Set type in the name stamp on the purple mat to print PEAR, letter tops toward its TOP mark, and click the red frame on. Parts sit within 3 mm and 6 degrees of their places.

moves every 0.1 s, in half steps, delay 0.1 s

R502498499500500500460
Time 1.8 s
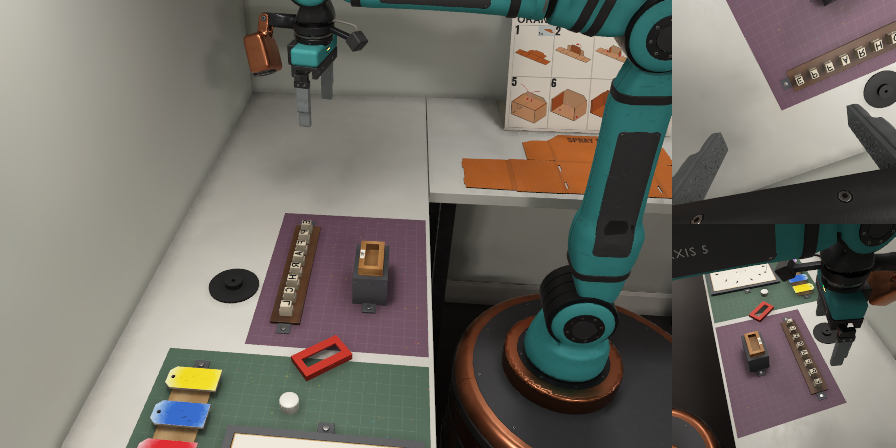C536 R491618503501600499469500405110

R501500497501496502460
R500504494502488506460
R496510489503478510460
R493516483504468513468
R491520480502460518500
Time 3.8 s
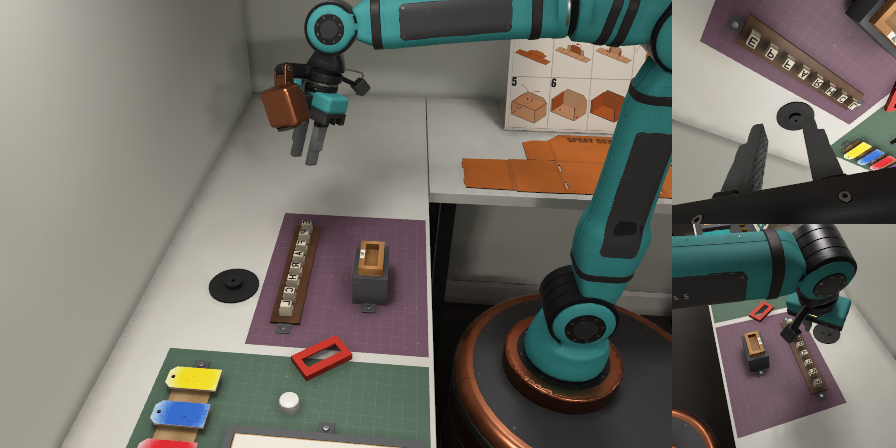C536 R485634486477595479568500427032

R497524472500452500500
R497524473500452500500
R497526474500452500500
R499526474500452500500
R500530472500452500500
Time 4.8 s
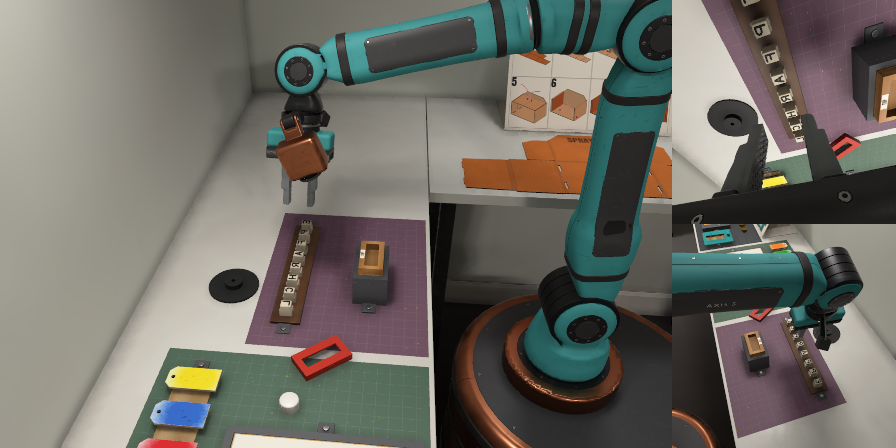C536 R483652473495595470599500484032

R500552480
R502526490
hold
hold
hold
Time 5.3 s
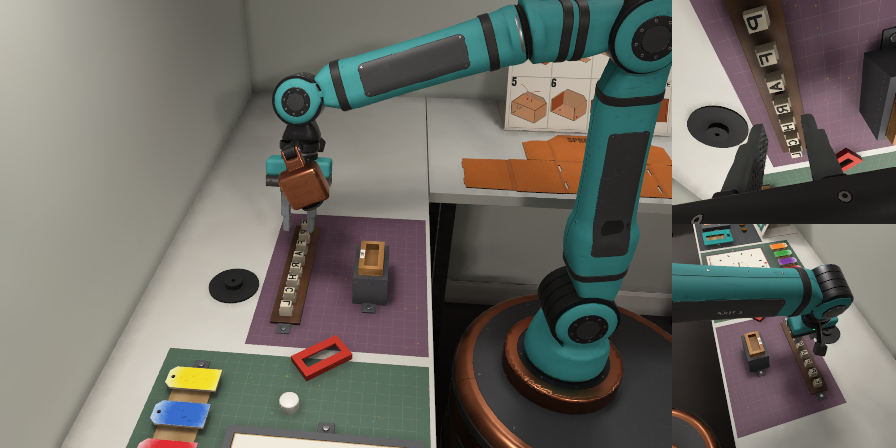C536 R482661470496595470599500488032

hold
hold
R504496500
R504494502
hold
hold
R502498500
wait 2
R500512492
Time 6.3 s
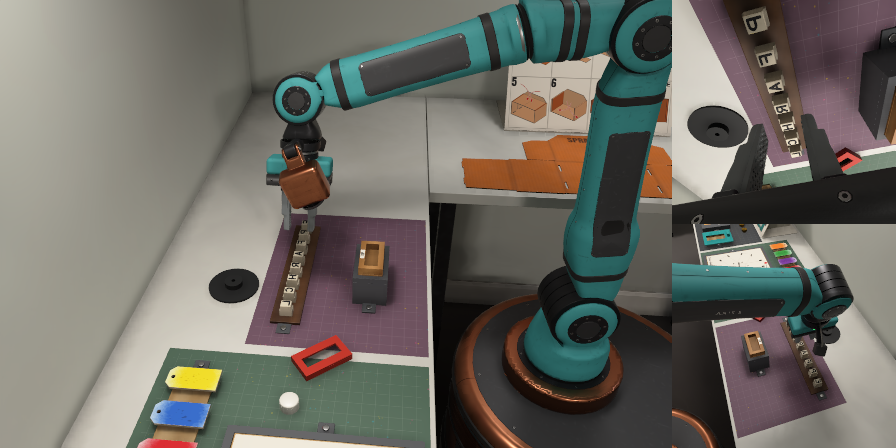C536 R483660470496595470599500488032

R496528482498500500500
R492550470
R490562464
R492564470
R496556480
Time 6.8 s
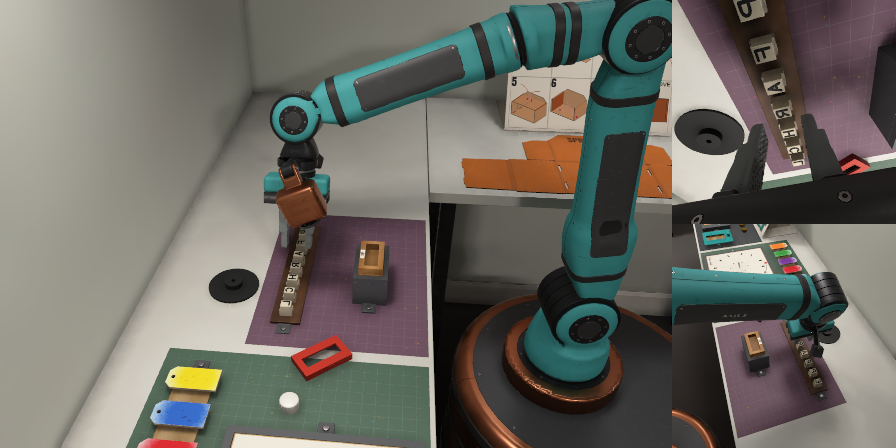C536 R481667466496595469599500488032

R498544492
R502534498
R502522500
hold
hold
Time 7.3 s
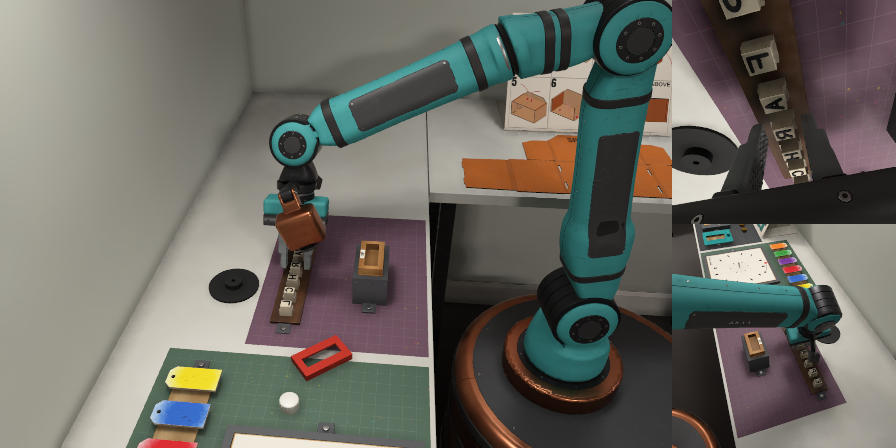C536 R481677463496595469599500488032

R502498500500498500481
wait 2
R502496502
hold
R502496502500500500494
hold
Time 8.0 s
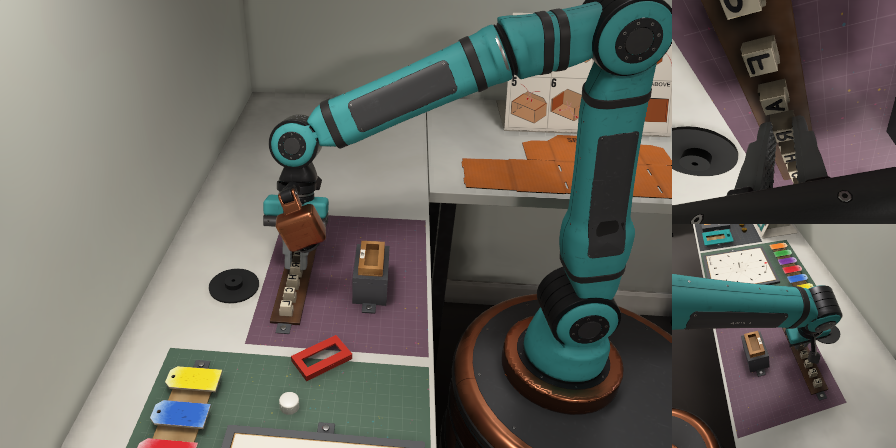C536 R481677463497595469599500488017

R502498500
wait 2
R502474500
R504448500
R508410498
R520388496
R548388487
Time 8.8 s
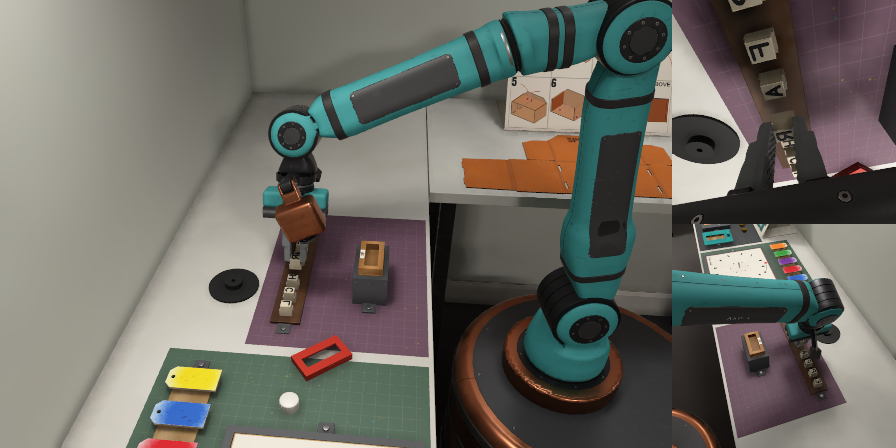C536 R481673463497595469599500489017

R583406478
R611440470
R627468465
R631490465
R625502463
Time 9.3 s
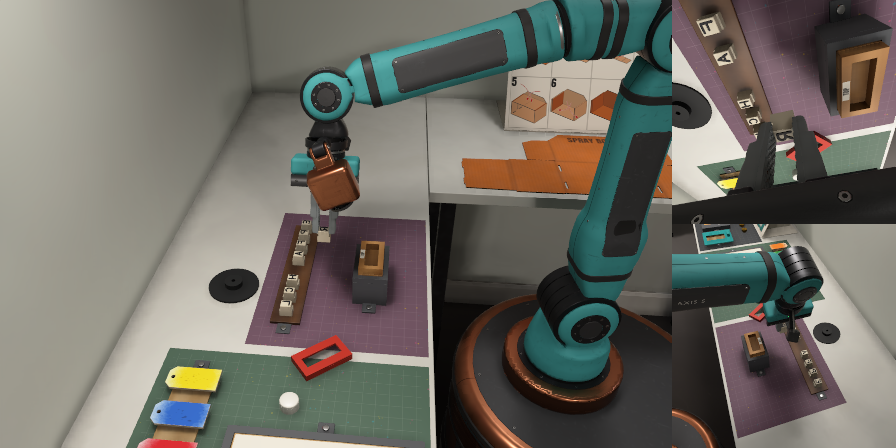C536 R497654459496595469599500488017

R593516466
R557526469
R522524480
R508514490
hold
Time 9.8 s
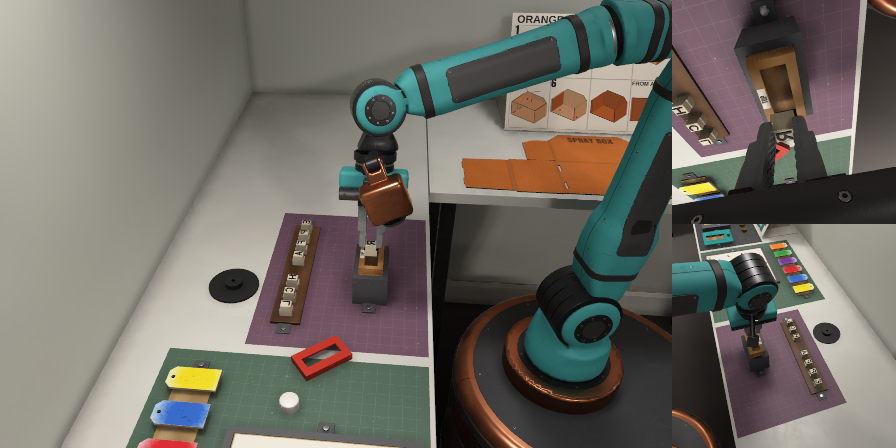C536 R514657452497595469599500489017

hold
R502498500
hold
R502502498
R502508498
R502516496
R502522498
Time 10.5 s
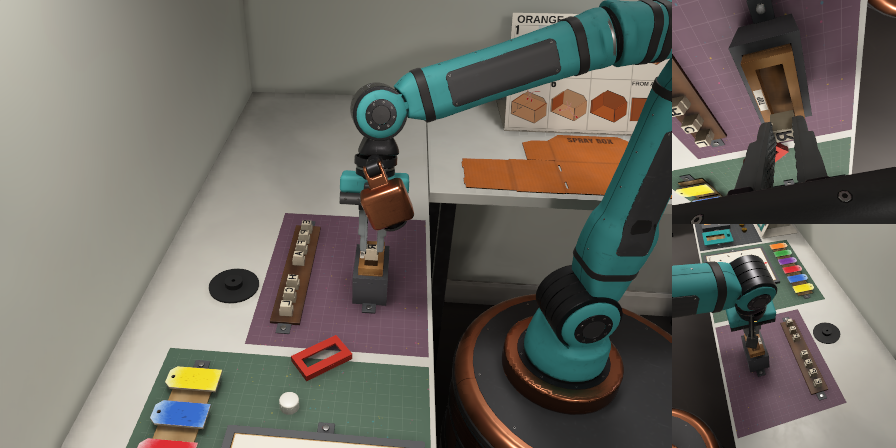C536 R515658451497595469599499489017

R502524498
R500520496
R500514496498500502500
hold
hold
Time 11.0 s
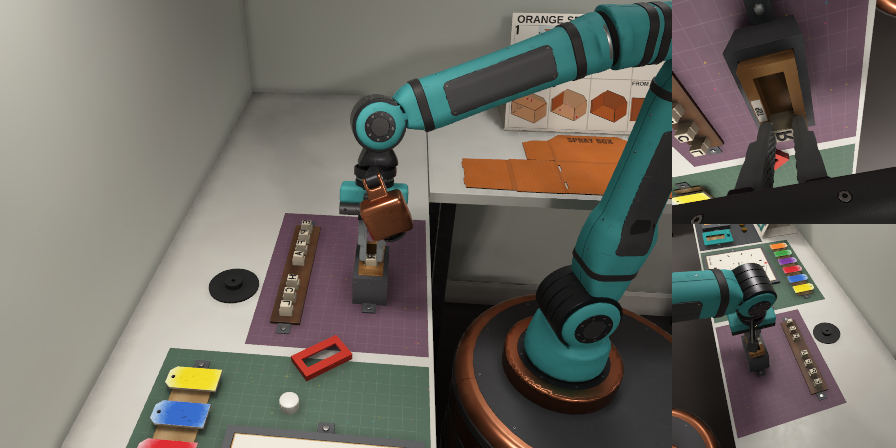C536 R514663450497595469599500489017

hold
R502500500500498500515
hold
hold
hold
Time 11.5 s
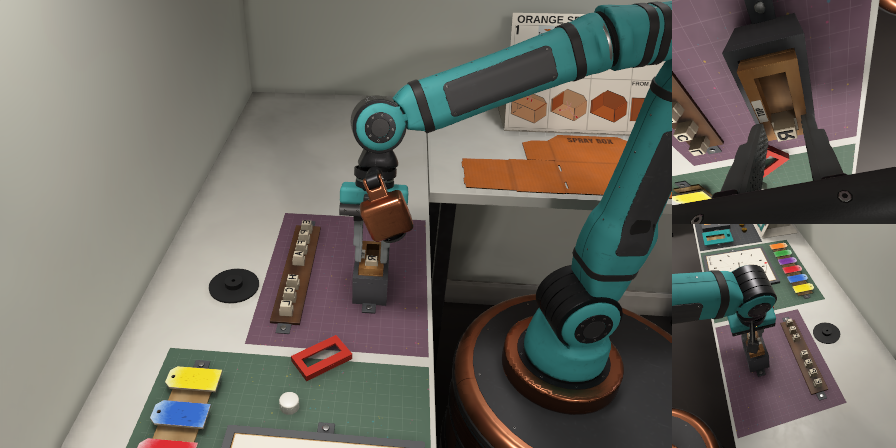C536 R514663450497595468599500489032

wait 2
R500478500500502500500
R494460506
R469456521
R439470542
R410490558
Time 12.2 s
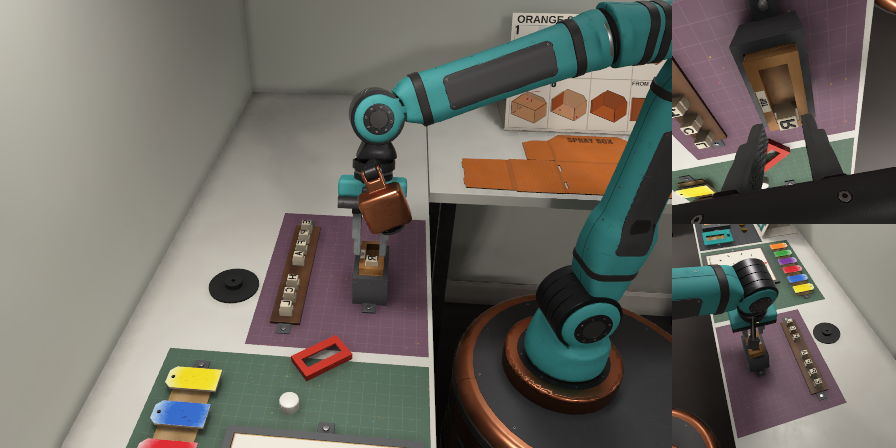C536 R513659451496595468599500489032

R396500569
R392506571502502500500
R394514571
R406536563
R423558552
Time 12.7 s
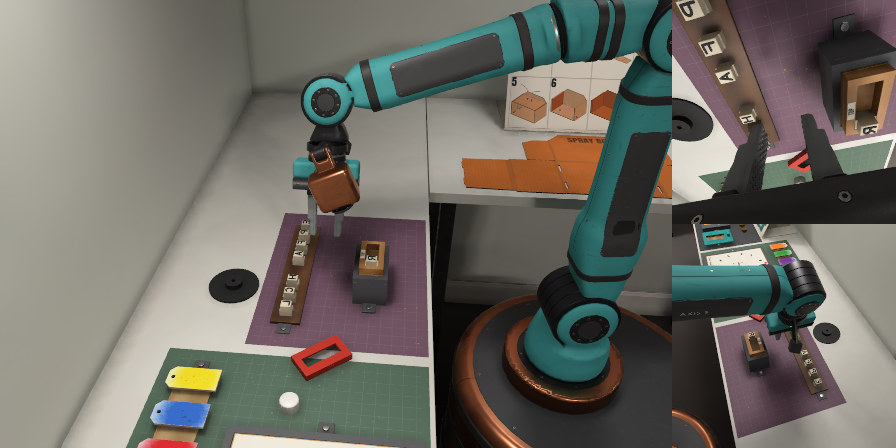C536 R492659464497595468599499488032

R451566535
R476560518
R494538506
hold
hold
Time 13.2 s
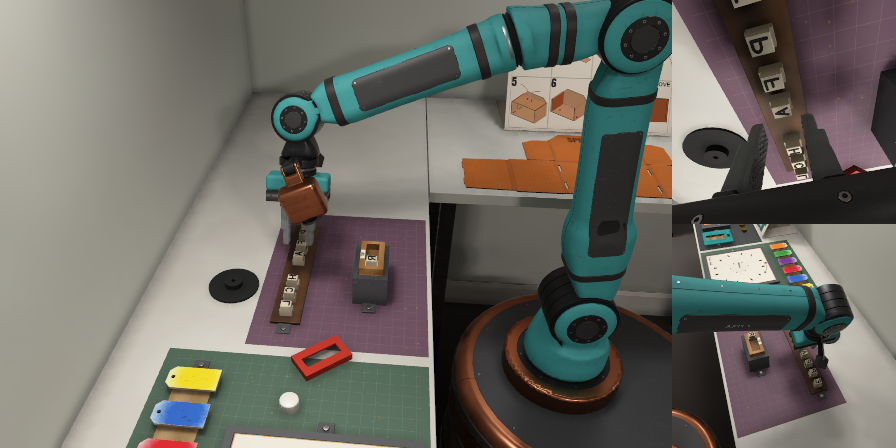C536 R482670472497595468599499488032

hold
hold
R502512502502500500500
R500526502
R500534502502498500500
R500532500
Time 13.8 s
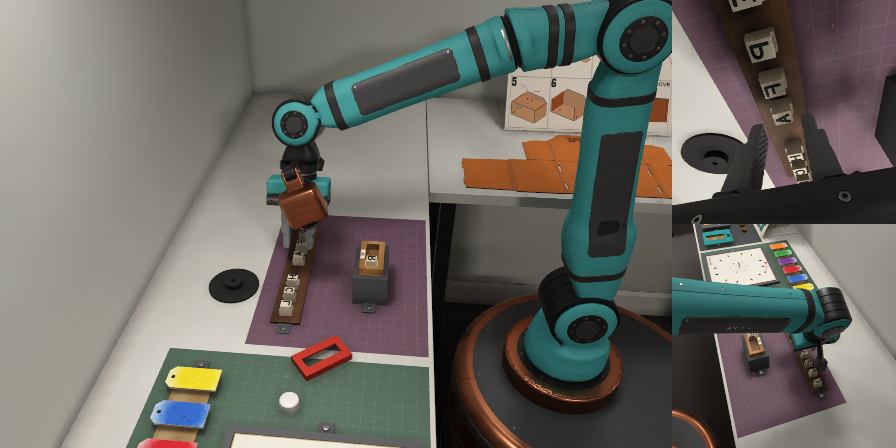C536 R482673472496595469599500488032

R502520500
hold
hold
R502498502500500500480
hold
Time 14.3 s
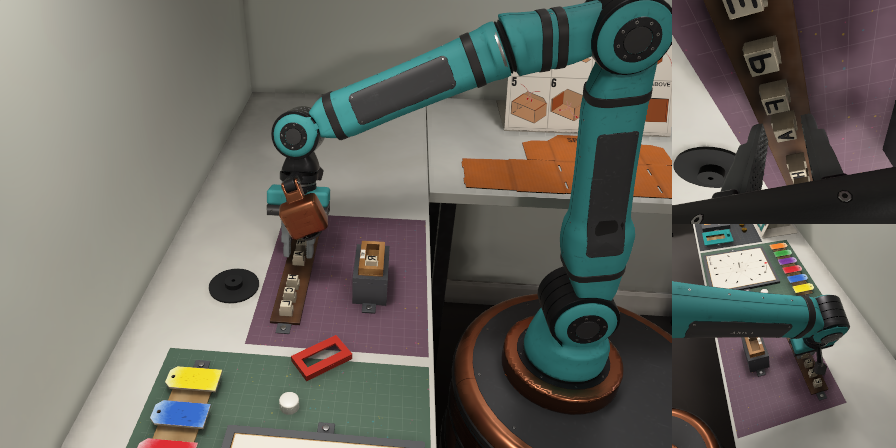C536 R481677472497595470599500489032

hold
hold
hold
R502498500500500502494
hold
hold
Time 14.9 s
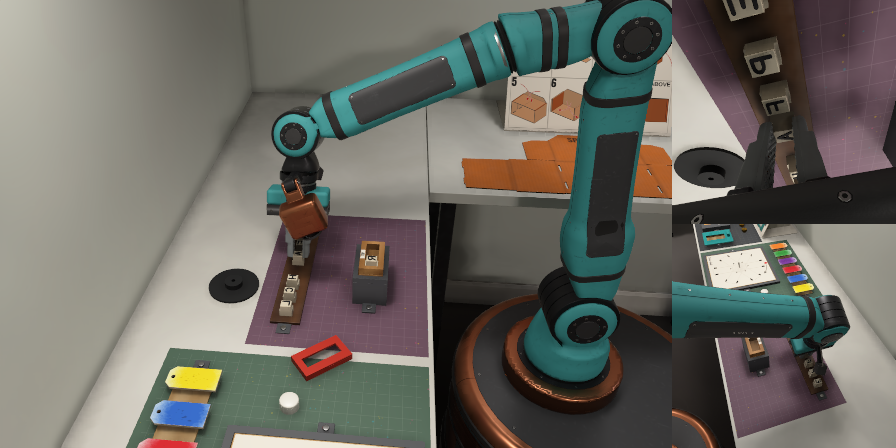C536 R481678472497595470599500489017

hold
R502478500
R504456500
R506420498
R512398496
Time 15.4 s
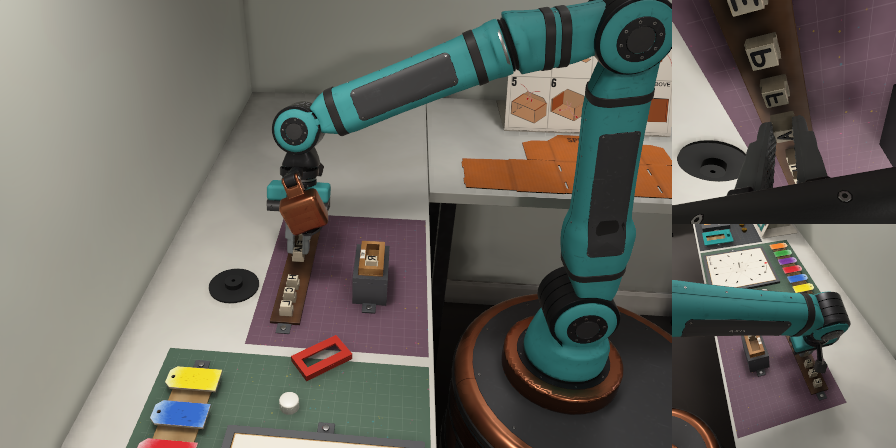C536 R481674472496595470599500489017

R532392487
R558400477
R587430466
R605456458
R615480454
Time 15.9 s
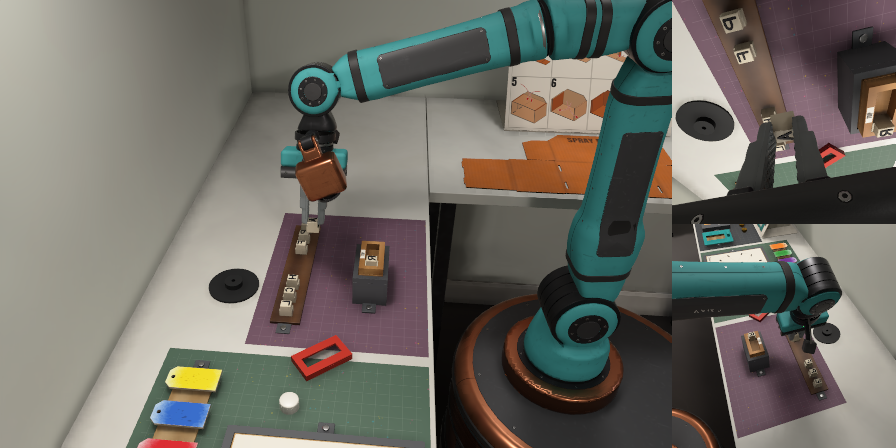C536 R491655468496595470599501489017

R617494450500498498500
R607506452
R591516456
R559526465
R531530475
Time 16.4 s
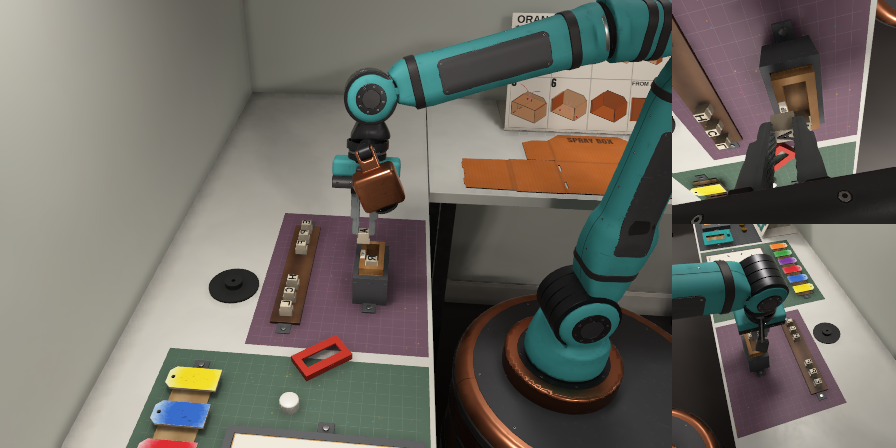C536 R513655458497595470599500489017

R510524486
hold
R502502498
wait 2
R502502496500500502500
R502506494500502504500
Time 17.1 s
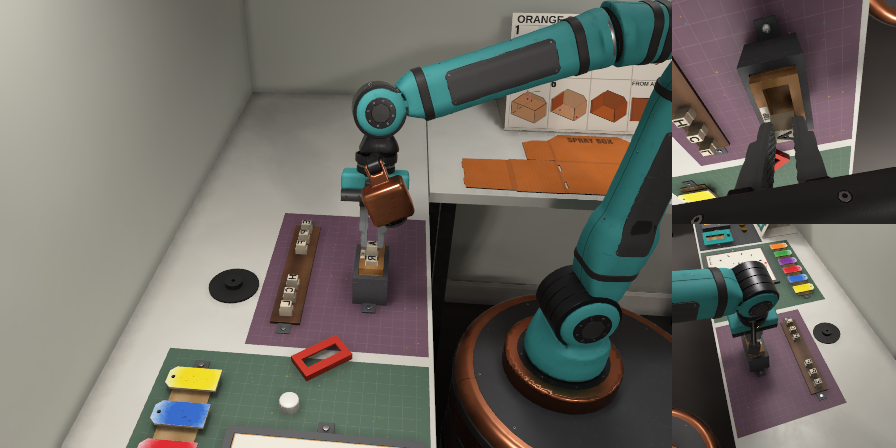C536 R515659455497595470599500489017

R502514494
R502518496
R500520498
R500516496
hold
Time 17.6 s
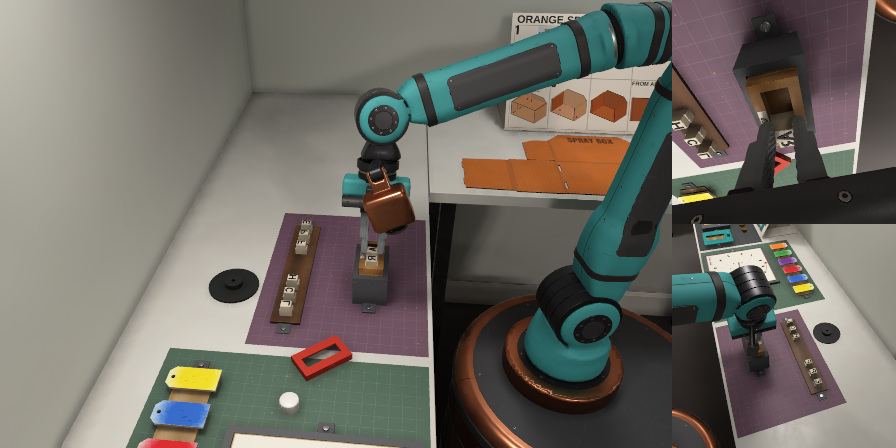C536 R515662454495595470599501489017

hold
R502500498
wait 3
R502500500500500500515
hold
hold
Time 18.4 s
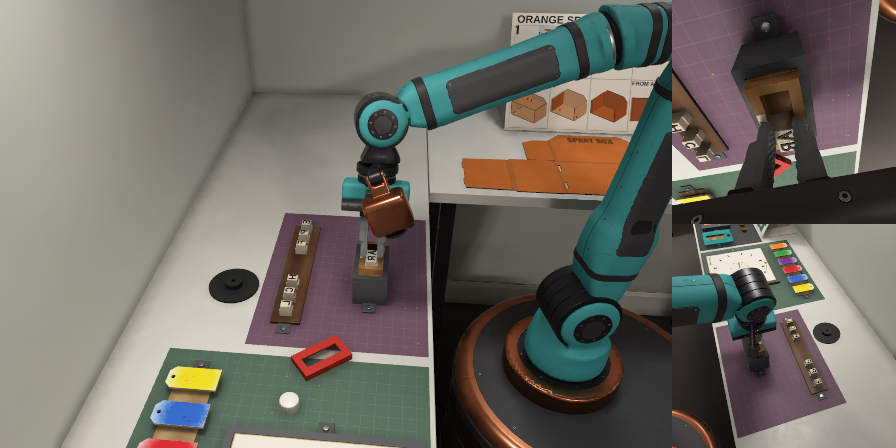C536 R515663454495595470599501489017

hold
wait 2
R500478500
R496460508
R477456534
R457468565
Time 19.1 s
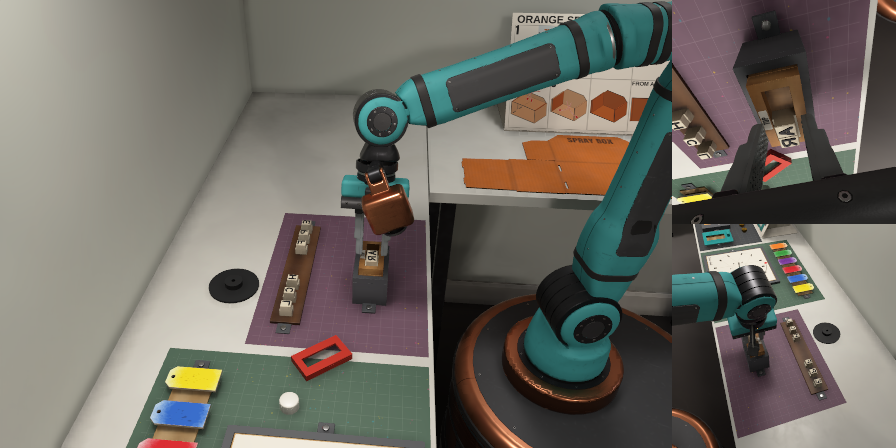C536 R515661454495595470599501489032

R436486591
R426498605
R424502612
R423504614
R423506614502502500500
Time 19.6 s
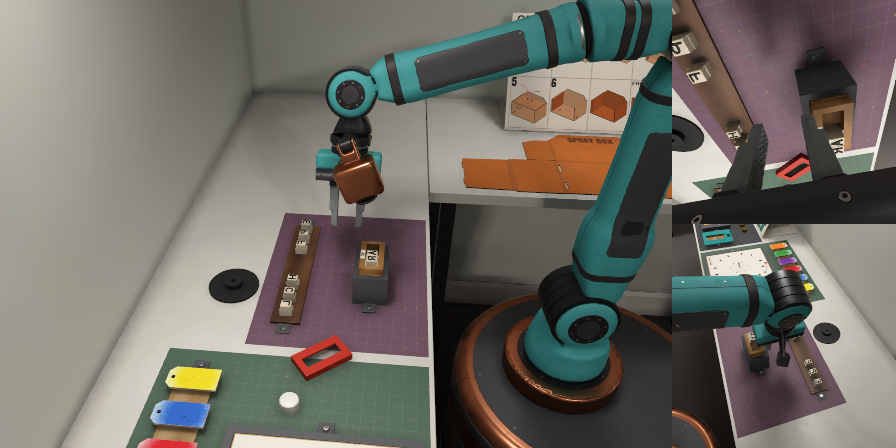C536 R502658471495595469599501489032

R423512612
R432534601502502498500
R445556583
R463568554
R482562528
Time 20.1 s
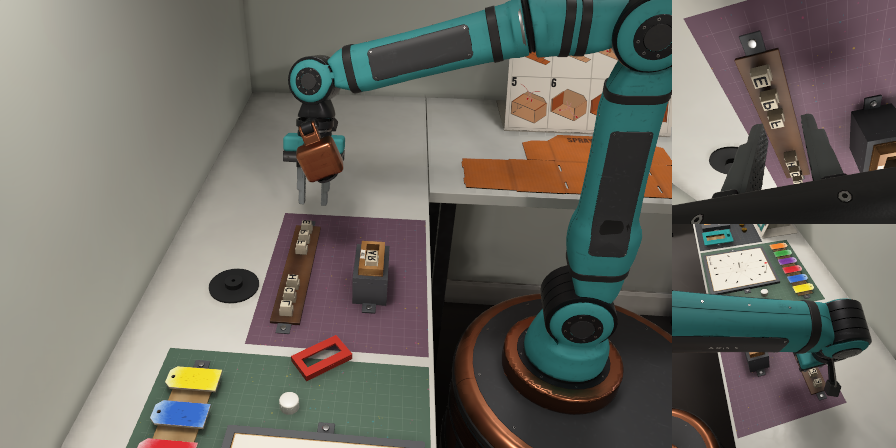C536 R487663493496595469599500488032

R494540510
R500518504
R502504502
hold
hold
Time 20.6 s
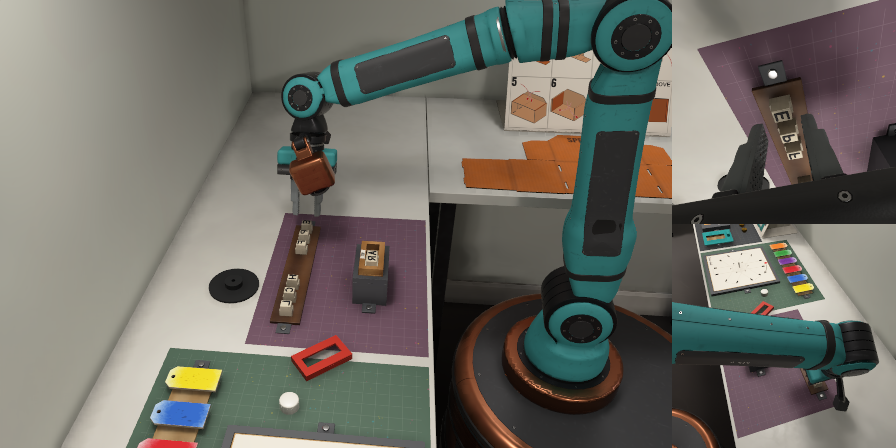C536 R485671497496595470599500488032

hold
R500510500498498500500
R500524500
R500532500
R500532500
R502520500
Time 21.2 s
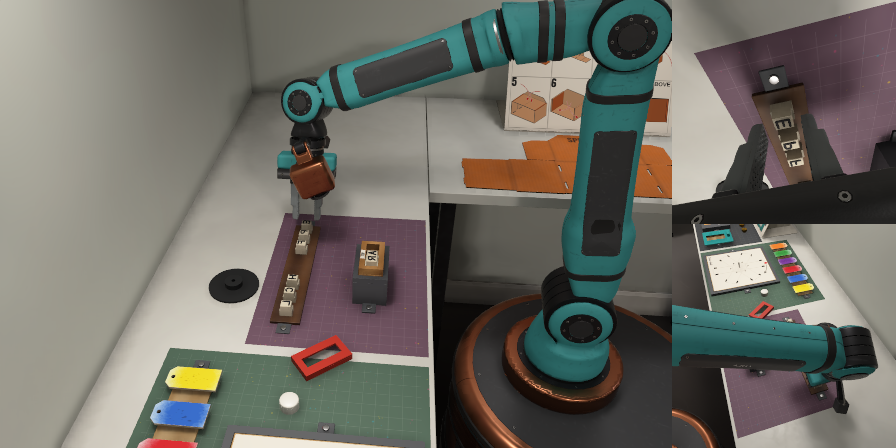C536 R484674497496595469599500488032

hold
hold
R502498500500500500480
hold
hold
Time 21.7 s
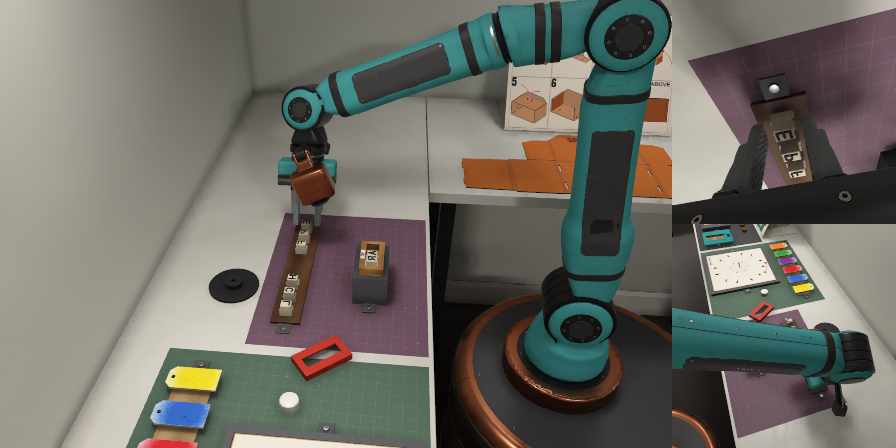C536 R484677497496595469599500488031

hold
hold
R502498500500500500494
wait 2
R502478500
R502454500
R504420498
R508398492
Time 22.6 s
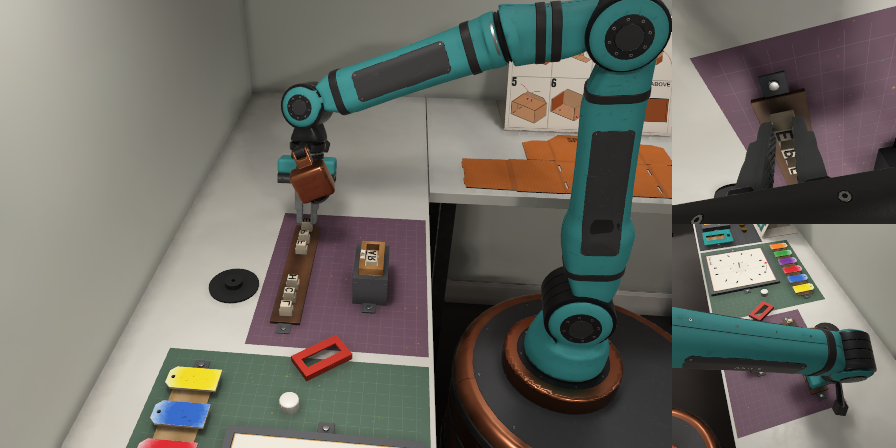C536 R484675497497595469599500488017

R525392472
R543400451
R563430429
R576458413
R584482405
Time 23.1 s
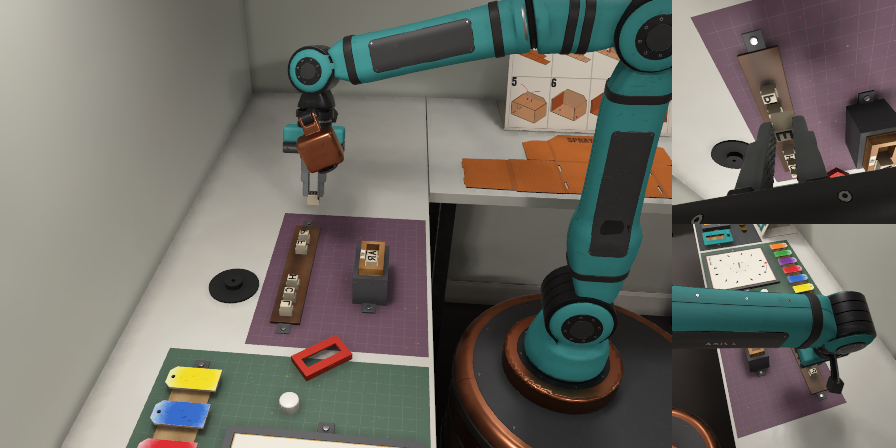C536 R490655491496595470599500488017

R586492401
R588496402498498500500
R586500403
R578508409
R564516421
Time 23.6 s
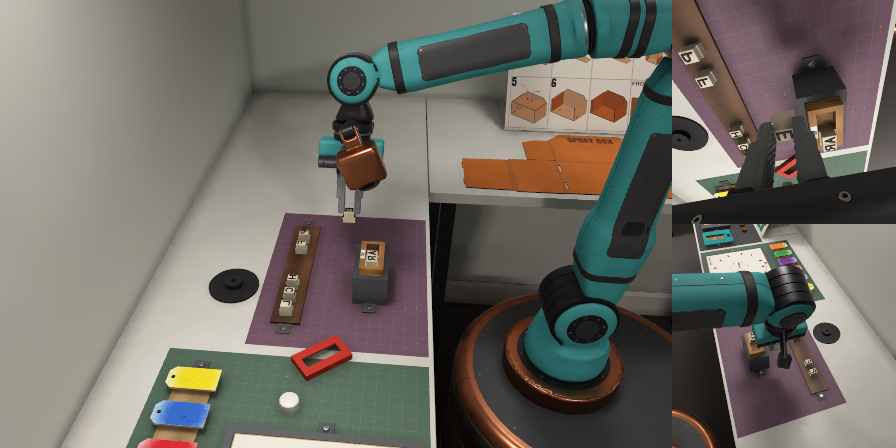C536 R507653471497595470599500489017

R542526441
R521532463
R509524480
hold
R502502498
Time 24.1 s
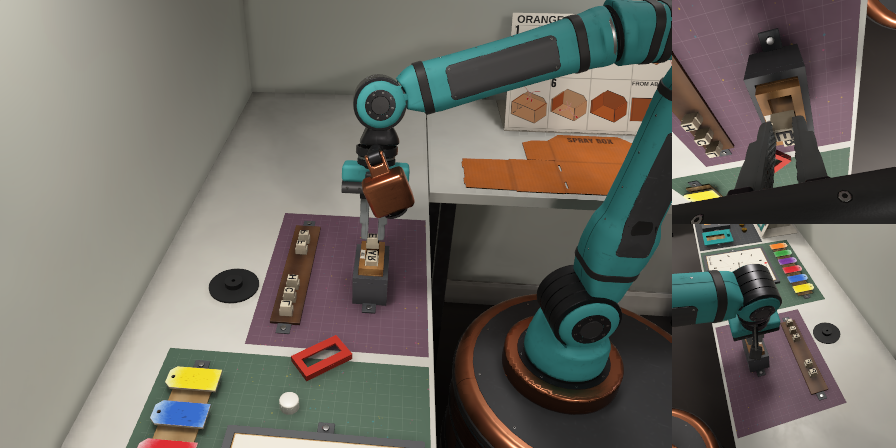C536 R515658459497595469599500489017

hold
hold
hold
R502498498500500502500
R502500498502500504500
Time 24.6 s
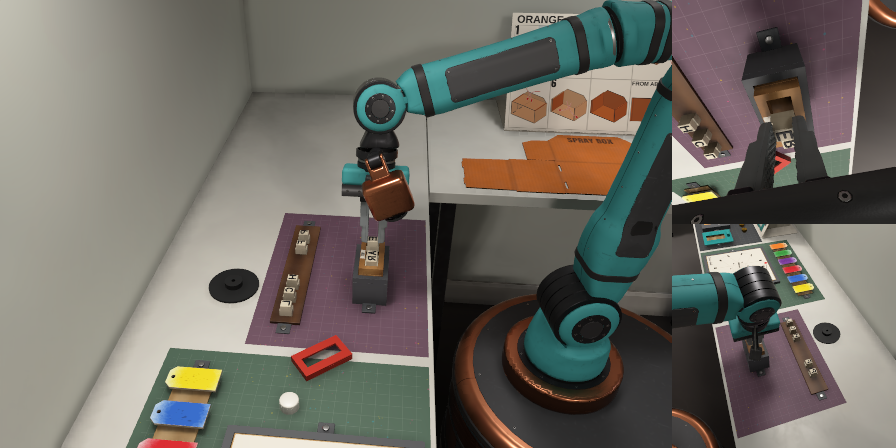C536 R515659459497595469599500489017

R502504498
R502510498502502504500
R502516498
R502518498
R502516498
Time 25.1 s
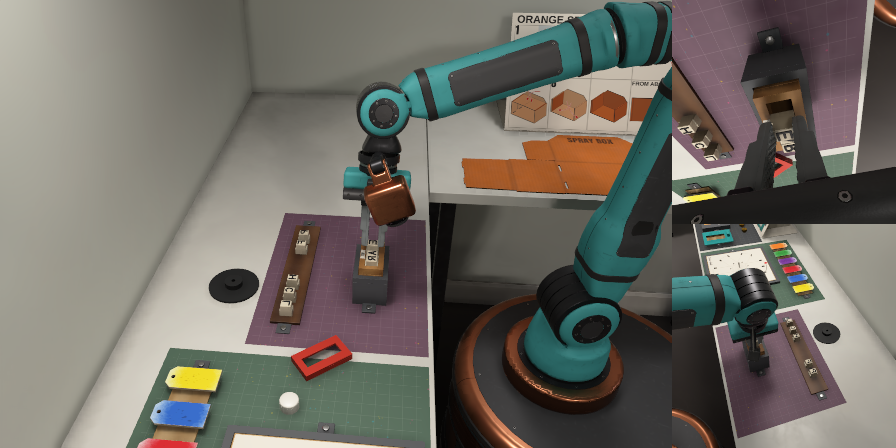C536 R515661458495595470599502488017

R500512496
R502506496
R502502496
hold
R502500498
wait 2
R502500498500500500515
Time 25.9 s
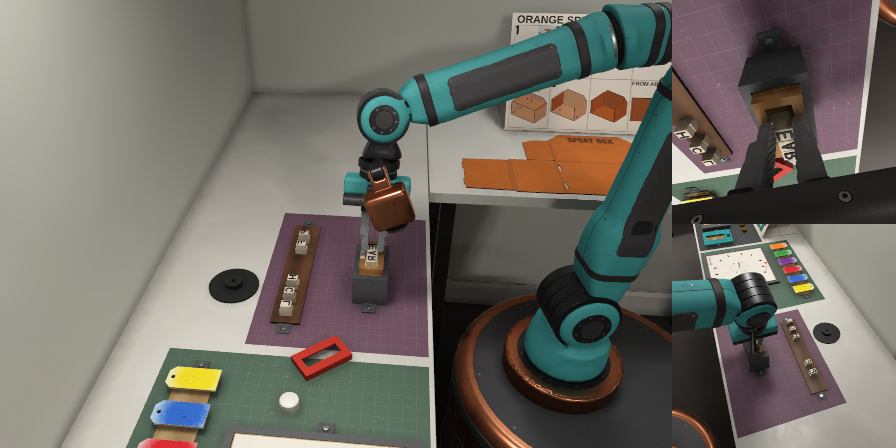C536 R515663458494595470599502488017

hold
hold
hold
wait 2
R502482500
R498464506
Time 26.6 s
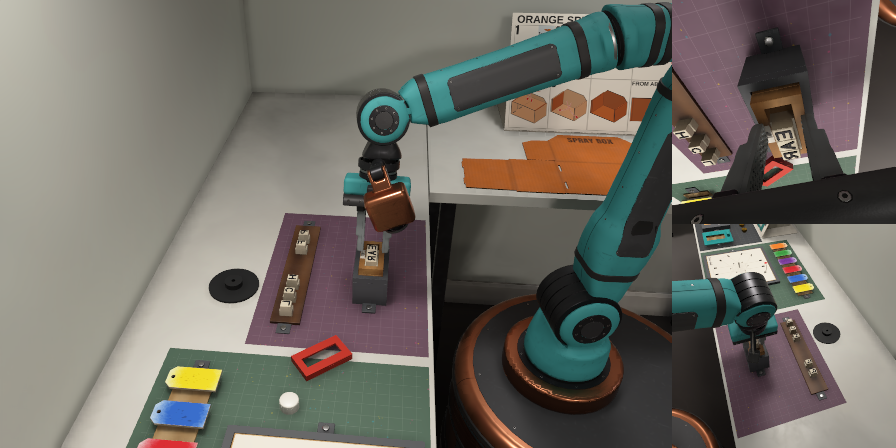C536 R515663458494595470599502488032

R480458524
R457466545
R435482565
R421494579500500498500
R415500585
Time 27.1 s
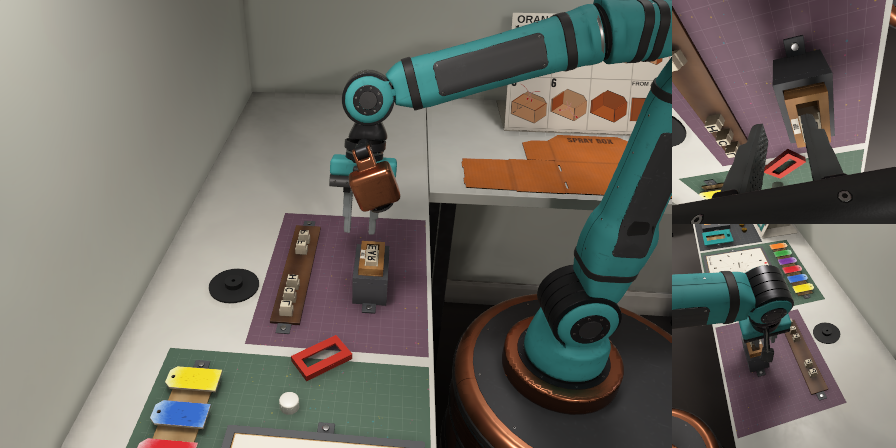C536 R508657465494595470599502488032

R412506586
R414510586500500498500
R416518582
R429540573
R445560557
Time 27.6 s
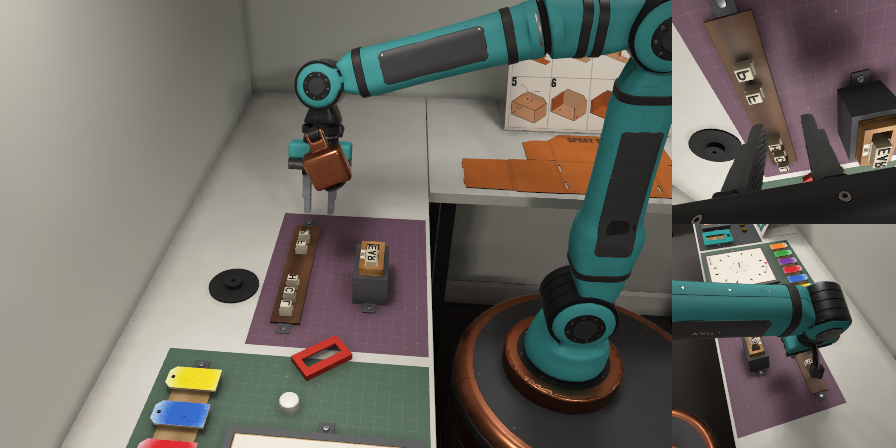C536 R490660483496595469599500488032

R467566535
R486556518
R496534506
hold
hold
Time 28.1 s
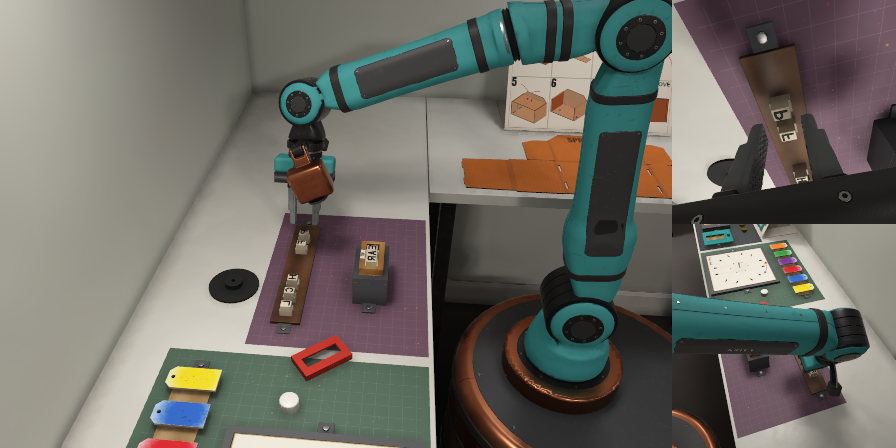C536 R484671489496595469599500488032

hold
hold
R502512500500502500500
R502526500500502498500
R500534500
R500532500
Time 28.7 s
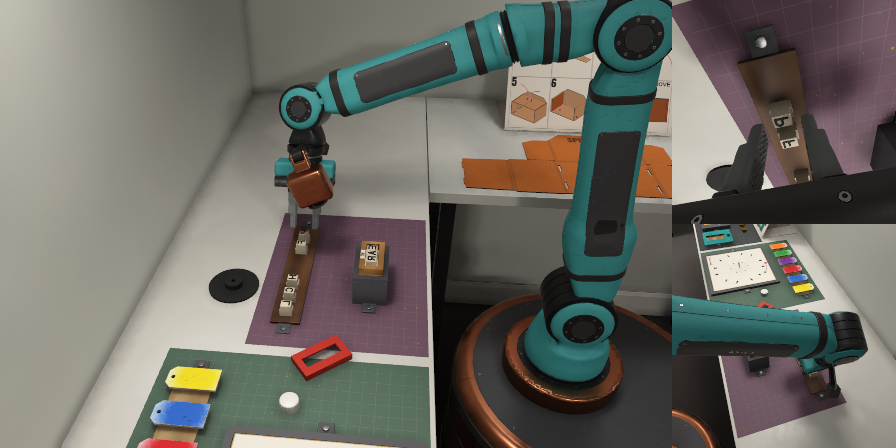C536 R484673489496595469599500488032

hold
R502508500
hold
R502500500500500500480
hold
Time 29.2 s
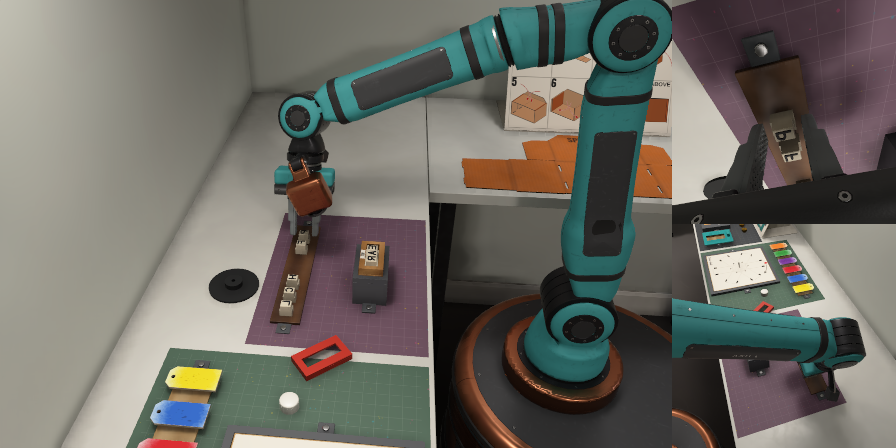C536 R483677489497595469599499487031

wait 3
R502498500500500500494
hold
hold
R502476500
R502452500
R506416498
R514392492
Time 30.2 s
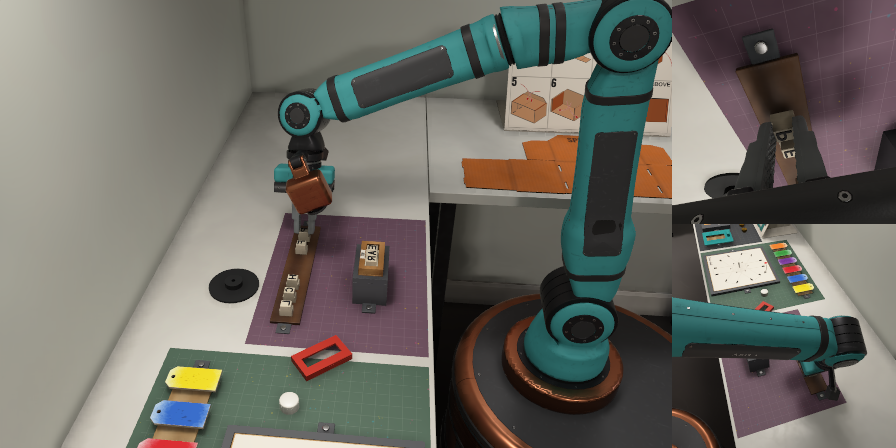C536 R484675489497595469599499487017

R536388476
R560402457
R585434439
R599464427
R609486421
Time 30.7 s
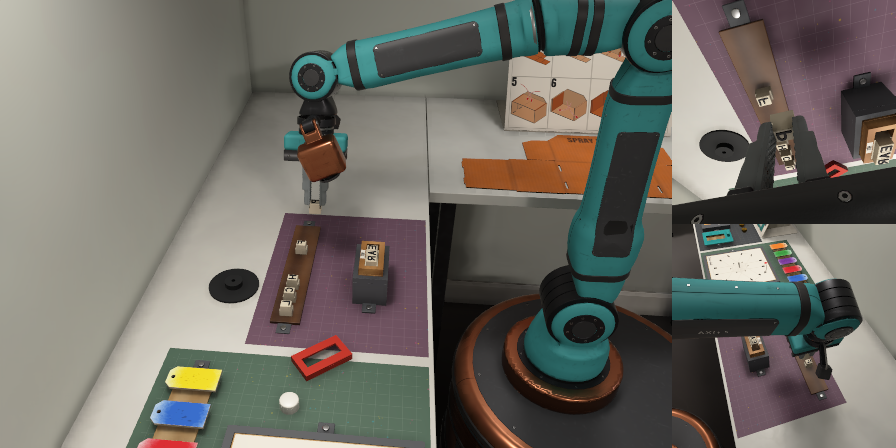C536 R490656484497595470599500487017

R609496421
R601504425
R586514433
R558526448
R530532464
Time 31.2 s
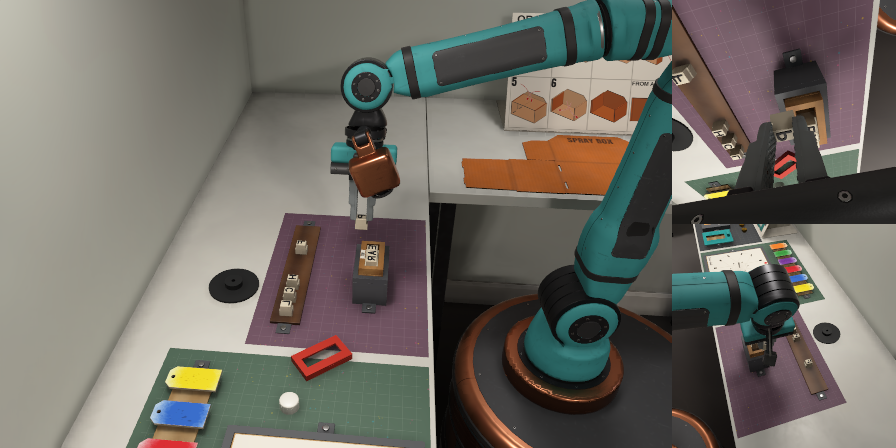C536 R512654467497595470599500487017

R510526482
hold
R502502498
hold
hold
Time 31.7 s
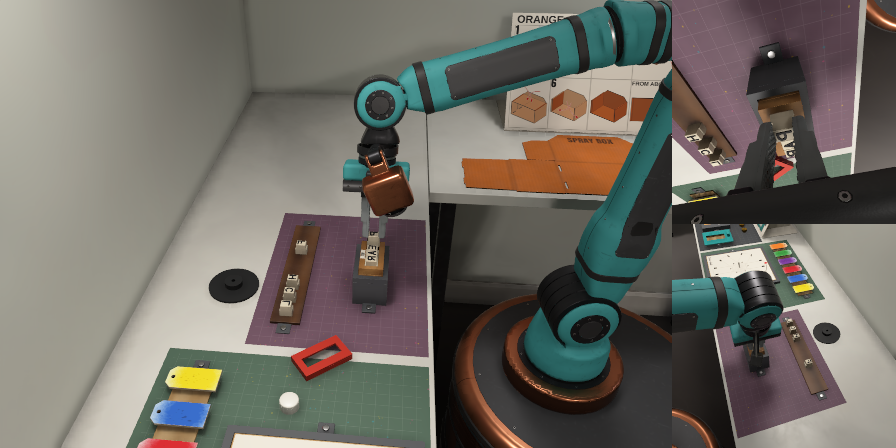C536 R516659462497595470599499488017

R502498496500502502500
R500500494498502502500
R500508494
R500516496498502502500
R502522498
R502520500
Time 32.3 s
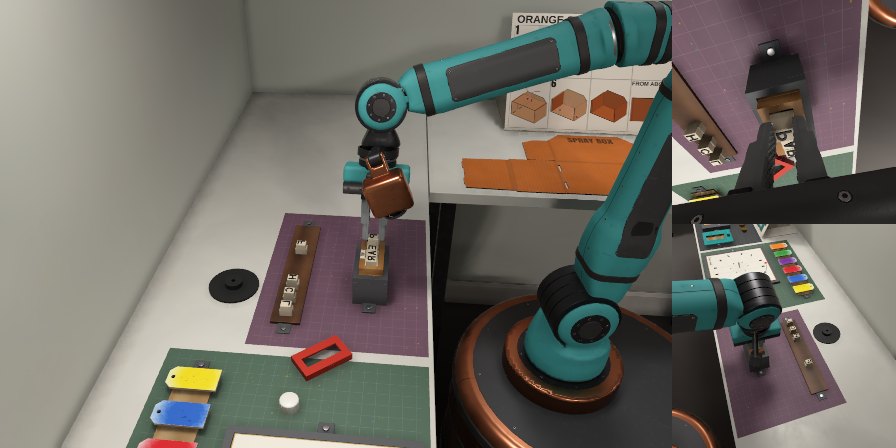C536 R516660462496595469599500487017

R502512500
hold
hold
R502500500
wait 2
R502500500500500500515
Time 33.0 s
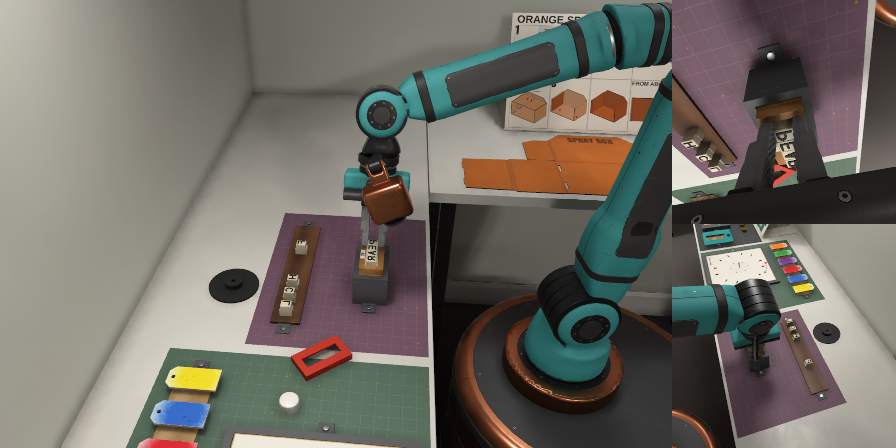C536 R516663461495595469599500486017

hold
hold
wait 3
R502478498
R500460494500504500534
R492456474500514500500
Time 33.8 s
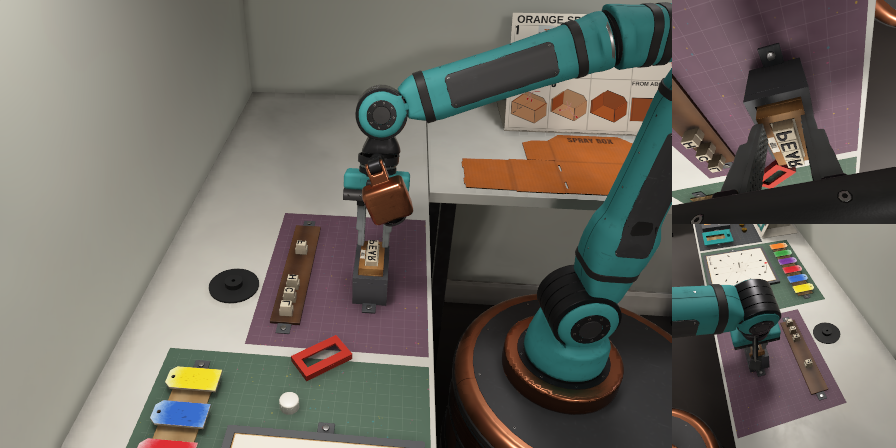C536 R516663461495595469599500486032

R484470452500526500500
R476488433500536500500
R471496422500542500500
R470502417498546500500
R470504414498548502500
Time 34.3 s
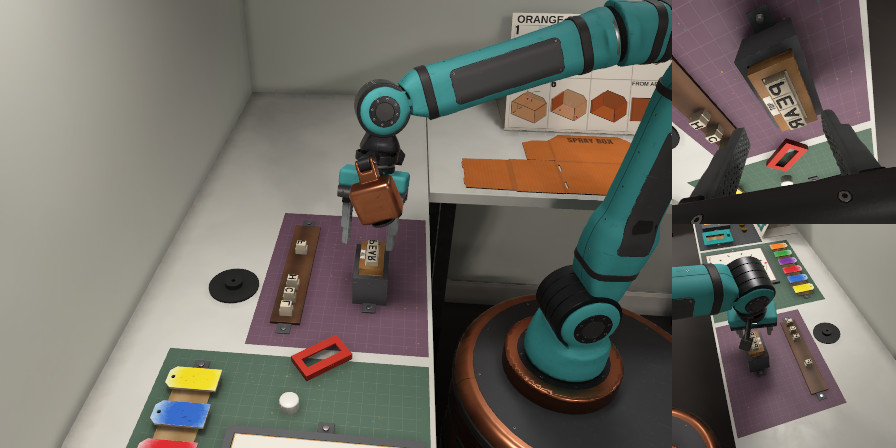C536 R512658452490595471595500468066

R470506415499548502500
R470504415499548503500
R470504415498546501500
R469504415498546501500
R470508416498546501500
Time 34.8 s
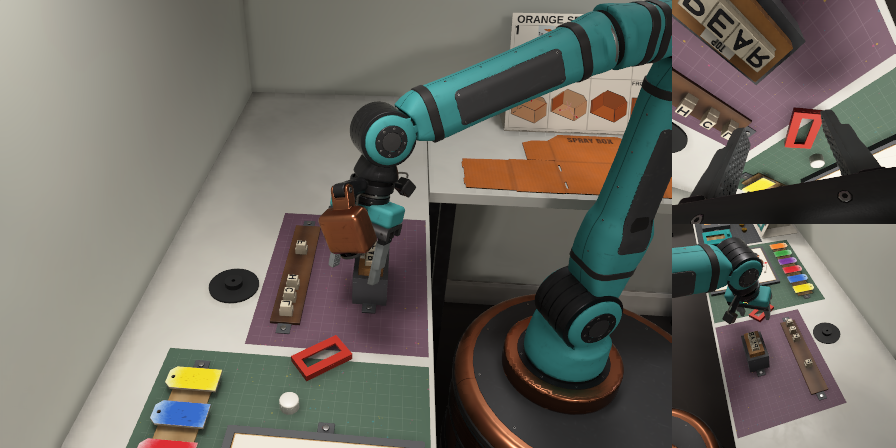C536 R505659435481595476579500438066

R469516417498546501500
R468536423498542501500
R469556432499534501500
R474564452499522501500
R482558473
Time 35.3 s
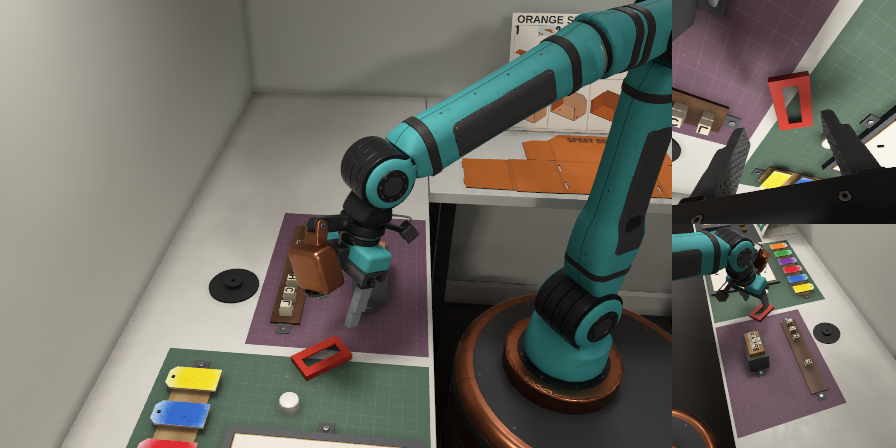C536 R498665418475595483556500417066

R492536488
hold
hold
hold
R498510499
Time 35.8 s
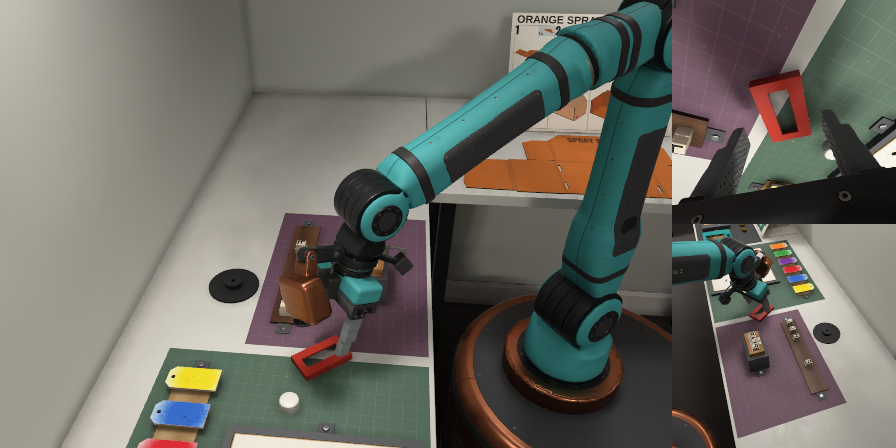C536 R496673414473595484552500414066

R493524496
R489538494
R488544493
R489538494
R494528495
